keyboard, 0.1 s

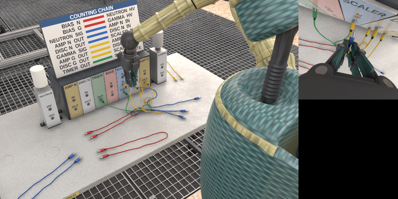R -113 807 1267, -4 100 6, 82 0 57, 12. Camera 961, -2 59 81, 100 3 0

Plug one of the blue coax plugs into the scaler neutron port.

> a4 w5 x6
